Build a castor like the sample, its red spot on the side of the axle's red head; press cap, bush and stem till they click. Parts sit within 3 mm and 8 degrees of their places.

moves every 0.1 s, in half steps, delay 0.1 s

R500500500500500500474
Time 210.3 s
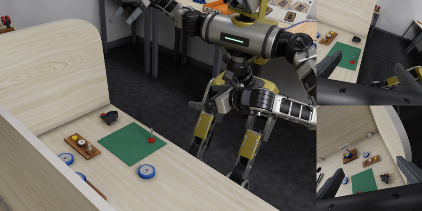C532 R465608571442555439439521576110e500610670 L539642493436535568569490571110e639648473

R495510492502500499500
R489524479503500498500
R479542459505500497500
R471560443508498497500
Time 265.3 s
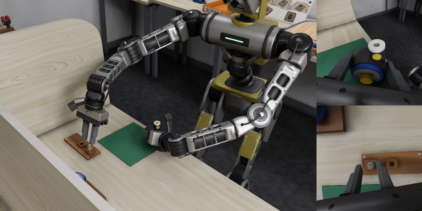C532 R441696498481595475419500559030e474644580 L498700521459538583590534528068e588663497

R500532500
R500518500
hold
hold
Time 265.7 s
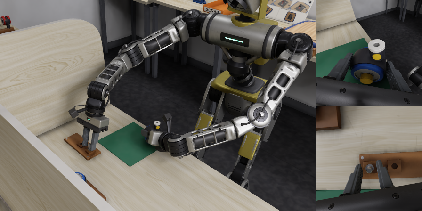C532 R441701498481595475419500559030e475646580 L498700521459538583590534528068e588663497

R500500500500500500470
hold
hold
hold
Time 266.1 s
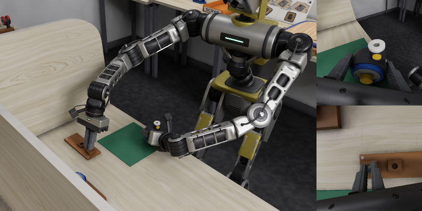C532 R441701498481595475419500559009e475646580 L498700521459538583590534528068e588663497

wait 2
R500498500
R500482500
R502462499
R507438503500498500500
R519424507500494500500
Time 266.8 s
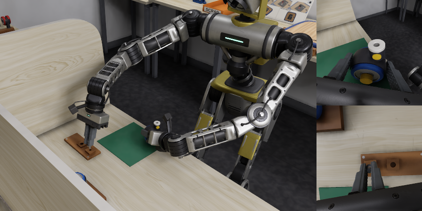C532 R442696498481595475419500559009e475645580 L498700521459538583590534528068e588663497

R541428519500488500500
R567446531500480500500
R584468539500474500500
R591486542502470499500
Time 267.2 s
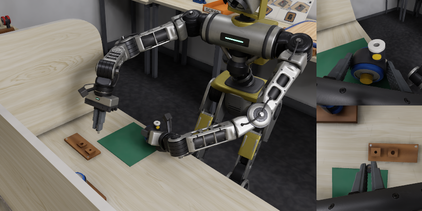C532 R452682503483595472413499550009e471641587 L498700521459538583590534528068e588663497

R595494541501468497500
R596494543501468497500
R596494543502470499500
R596496543502470499500
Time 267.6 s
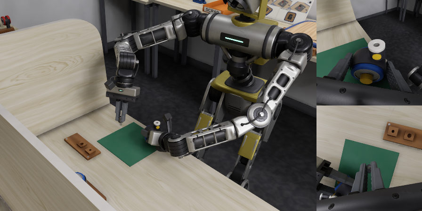C532 R472679512490595469404499529009e469642598 L498700521459538583590534528068e588663497

R596496543502470499500
R594496542502470499500
R586496538501472497500
R574496534501476497500
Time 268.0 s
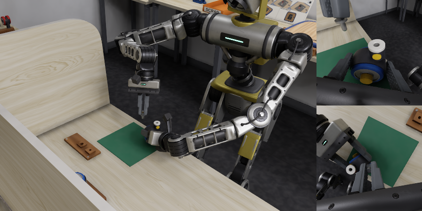C532 R492678521497595468400499507009e468642603 L498700521459538583590534528068e588663497

R554496525502482499500
R536498515502488499500
R519500507
hold
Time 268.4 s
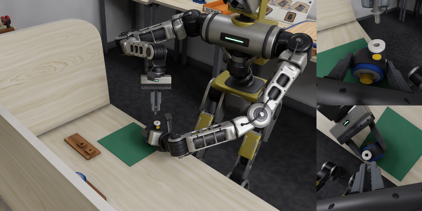C532 R503677526501595469400500495009e469643604 L498700521459538583590534528068e588663497

hold
R499500498
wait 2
R501502483501500502500
R503506467504500502500e501500461
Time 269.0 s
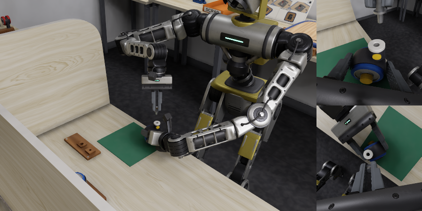C532 R503677526501595469400500496009e469643604 L498700521459538583590534528068e588663497

R503508465505500504500
R502506470
R501510483501500502500
R498516494
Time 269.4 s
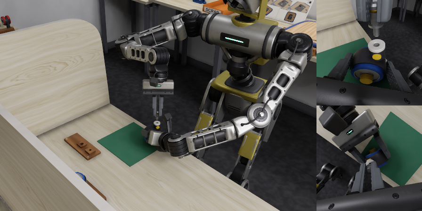C532 R504679519499596471400498495009e469643596 L498700521459538583590534528068e588663497

R500518500
R500518500
R500518500
R498518501
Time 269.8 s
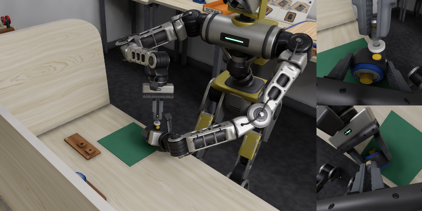C532 R504683518499596471400498495009e470645596 L498700521459538583590534528068e588663497

R498518501
R500518500
R500518500
R498522501
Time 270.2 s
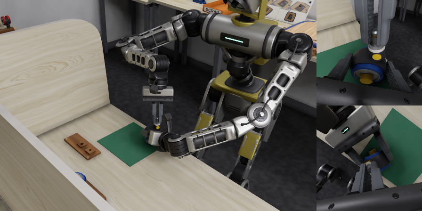C532 R504686518499596471400498495009e470646597 L498700521459538583589535528068e588663497

R498528501
R498534501
R497534502
hold
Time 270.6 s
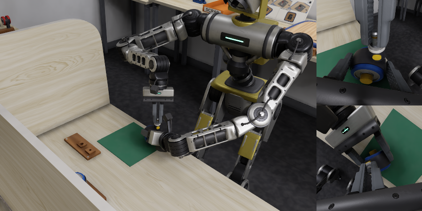C532 R504686518499595470400498495010e471646597 L498700521458539582589536528068e588663497

hold
R497524502504500500500
R498514501503500501500
R500508500
R500502500500500500500
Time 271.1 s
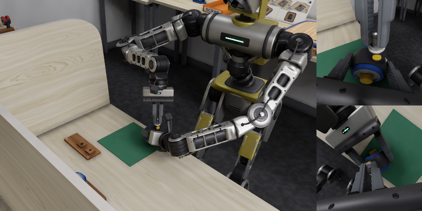C532 R504686518499595469400497495009e470647598 L498700521459539582589536528068e588663497

hold
R500502500500500500521
hold
hold
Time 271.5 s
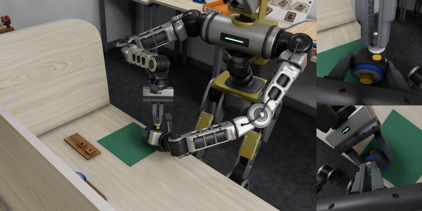C532 R504686518499595469400497495014e470647598 L498700521459539583589535528068e588663497

hold
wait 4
R500498500
R500480500
R496462498
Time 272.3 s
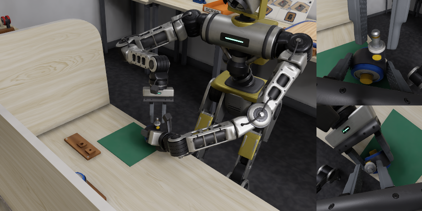C532 R504686518499595470400497495030e470647598 L498700521459539583590534528068e588663497

R479448485
R457446470500500500540
R436454455499500498540
R421464446499500498540 L500500500
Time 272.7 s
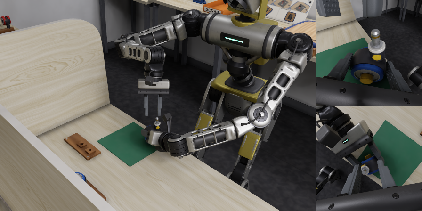C532 R498675514499595469400497495051e469642595 L498700521459539583590534528068e588663497

R414468443499500498528 L501486502497502499500
R416468442499500498500 L501474502494504502500
R420470445 L501472502484508505500
R426474450499500498500 L501486502474514507500
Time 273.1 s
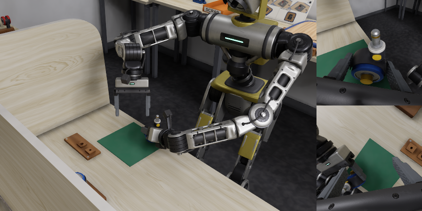C532 R480668502501595469400499495094e469638588 L498697521461541582590536525068e589663495

R443482463 L503494501468516506500
R463488476 L502496503467516507500e494474483
R482494487 L503498501468516509500
L503500501469518508500
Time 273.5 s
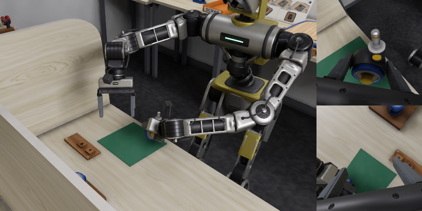C532 R469664495502595469400500495094e471634581 L499696521467558574590544505068e588658492

L503502501468518506500
L503500501467516507500
L502500499469516508500
L502502499469516508500
